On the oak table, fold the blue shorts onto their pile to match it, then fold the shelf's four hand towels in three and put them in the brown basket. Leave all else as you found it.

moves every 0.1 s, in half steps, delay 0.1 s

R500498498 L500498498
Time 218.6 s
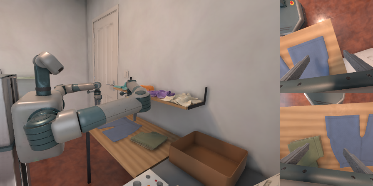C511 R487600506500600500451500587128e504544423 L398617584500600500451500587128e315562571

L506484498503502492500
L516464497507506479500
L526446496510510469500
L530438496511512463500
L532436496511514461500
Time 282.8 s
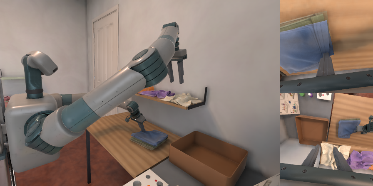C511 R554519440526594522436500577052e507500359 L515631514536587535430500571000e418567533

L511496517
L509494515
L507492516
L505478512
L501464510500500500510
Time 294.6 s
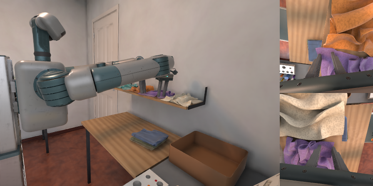C511 R544554506491598515413500451039e522497415 L511554532515598491551500586036e418506544

L498512498
L496510498
R498500498
R498502500
R498504500 L498506498
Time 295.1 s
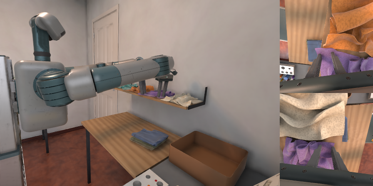C511 R544555506492599515413501451036e522498415 L512555531516598492551499586036e418507545

hold
hold
R498502498
hold
R498504498500500500495 L496506498500500500494
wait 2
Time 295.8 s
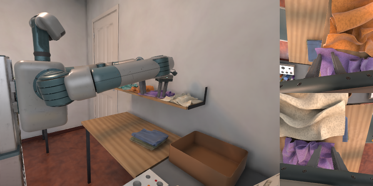C511 R544555506492599515413501451032e523498415 L512555531515598492551499586032e418507545

hold
R498504498500500502495 L498506498498500502495
hold
hold
hold
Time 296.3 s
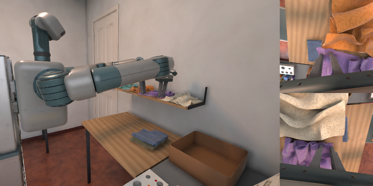C511 R544555506492598515413500451027e523499415 L512555531515598492551499586026e418507545

R498504498498500500494 L498506498500500500494
hold
hold
hold
R498504498500500500494 L498506498498500500495
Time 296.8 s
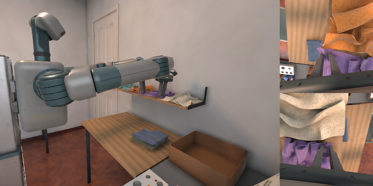C511 R544555506491599515413500451021e522499416 L512555531516598492551499586020e418507545

hold
hold
hold
R500504498500500500494 L498506498500500502495
hold
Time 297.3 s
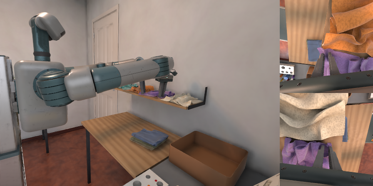C511 R544555506492599515413500451016e522499416 L512555531516598491551499586015e418507545

hold
L498508498
R498504498500500500496 L496508498500500500497
L496506498
hold
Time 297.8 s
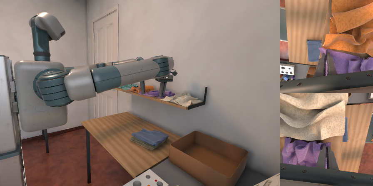C511 R544555506492599515413500451005e522499416 L512555531515598492551499586006e418507544

hold
R498504498500500500495
hold
hold
hold
hold
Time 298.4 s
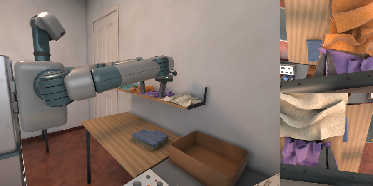C511 R544555506492598515413500451003e523499415 L512555531516598492551499586006e418507545

L498508498
hold
L498506498
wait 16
L498508498
hold
L496506498
hold
hold
hold
hold
hold
L498508498
hold
L498506498
hold
hold
hold
hold
hold
hold
hold
hold
hold
hold
L498508498
hold
hold
L496506498
hold
hold
hold
hold
hold
hold
L498508498
hold
hold
R498486496500500500504 L498490498498506502497
R496468494500498500500 L498474500498512502500
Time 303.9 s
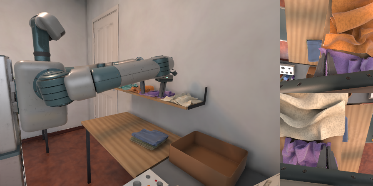C511 R544555506492598515413500451003e523499415 L512555531516598492551499586006e418507545

R495450490500496502500 L498456500498516502500
R491440487500494500500 L496442498498516500500
R489434483504490500500 L492432501500518496500
R489430481508488495500 L492428503501520492504
R488426477512488495500e505466464 L489426509503524488500
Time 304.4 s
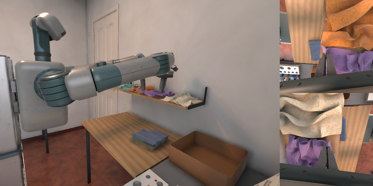C511 R544546505491598515415500448003e522494414 L512547532514598489559500581005e419503543

R488424473514486495500 L487422509505524486500
R486418467514486495500 L483420509505524484500
R481416465514486495500 L478418508505524484500e475464510
R479414465516488493500 L480414503505522484500
R477414466515490491500 L480414499507518485500
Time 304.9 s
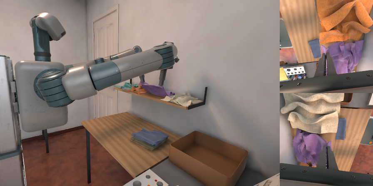C511 R541530499493597524420509440003e524487403 L509531534522597489571492569005e414496545

R475412466515492489500 L477412492509512483500
R475410466513496487500e496460450 L473410486513506483500
R473408466513498485500e492454450 L465406483515502483500
R469406466513500483500 L458406479515500483500
R467408464513500481500 L454406475515500483500
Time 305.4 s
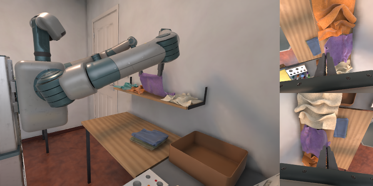C511 R537512492500594534425522438003e524479390 L505513532533594493575478562005e407488547

R465412460513500481500 L450410474515500483500
R463416459513500481500 L448416472515500485500e454456503
R461420455513502483500 L446420470515500485500
R456424451513502483500e484464445 L443424466515498485500
R452424447513502481500 L439424462515498485500
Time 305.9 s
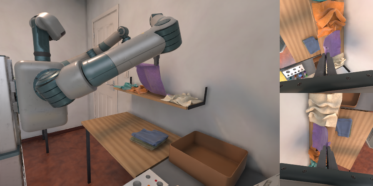C511 R529494485511589544429538441003e522471379 L495494526545589502572462559005e397479548

R446428446513502481500 L437428457515498485500
R444434444511502481500 L433432455515498485500
R442444444511502483500 L432442453515498487500
R442452442509502483500 L432450453515498487500
R442462442507502487500e482478451 L432460453511498489500
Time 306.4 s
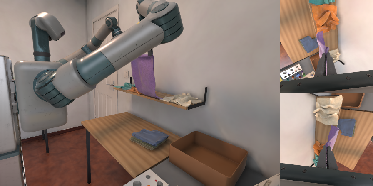C511 R517479475522582553434553446003e518464367 L483479516556582511566448554005e388471548

R442468442505502490500e481478453 L432468453510498493500e464468495
R440474442503502492500 L432474453508498495500
R442482444503502492500 L435480455506498496500
R459490459 L452488469
R480494475 L471496486
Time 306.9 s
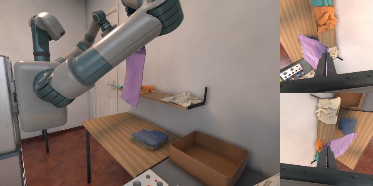C511 R503473465528576558438561450003e515460357 L470473505562577516562440551005e380465547

L486498499502498502500
L494500504
hold
hold
hold
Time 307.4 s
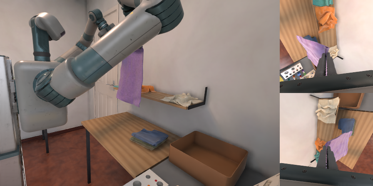C511 R501472462528576558439561450003e514459355 L468472503562577516562440550005e379464547

hold
R504500496
hold
hold
hold
